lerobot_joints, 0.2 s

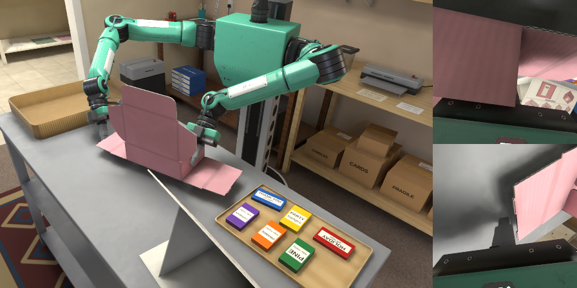R joints 97 55 -117 88 -64 35 -157, 697 -306 846, 38 47 -80, -1 86 51, 0. L joints 107 22 -123 102 49 -60 102, 693 78 901, 71 2 -71, -3 100 1, 2. Torso joints 562. Base. Camera 1412 532 1528, -75 -38 -55, -49 87 6
{"right_j1.pos": 96.6, "right_j2.pos": 55.0, "right_j3.pos": -116.5, "right_j4.pos": 88.2, "right_j5.pos": -64.5, "right_j6.pos": 35.4, "right_j7.pos": -156.6, "right_grip.pos": 0, "left_j1.pos": 106.8, "left_j2.pos": 21.6, "left_j3.pos": -123.0, "left_j4.pos": 102.5, "left_j5.pos": 49.0, "left_j6.pos": -60.3, "left_j7.pos": 101.6, "left_grip.pos": 2, "t1.pos": 562.2, "forward.pos": 0.0, "left.pos": 0.0, "turn_left.pos": 0.0}

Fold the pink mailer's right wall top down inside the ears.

{"right_j1.pos": 97.8, "right_j2.pos": 54.3, "right_j3.pos": -117.3, "right_j4.pos": 89.5, "right_j5.pos": -66.2, "right_j6.pos": 34.7, "right_j7.pos": -153.1, "right_grip.pos": 0, "left_j1.pos": 105.6, "left_j2.pos": 21.6, "left_j3.pos": -123.1, "left_j4.pos": 102.2, "left_j5.pos": 47.7, "left_j6.pos": -60.2, "left_j7.pos": 102.2, "left_grip.pos": 0, "t1.pos": 562.2, "forward.pos": 0.0, "left.pos": 0.0, "turn_left.pos": 0.0}
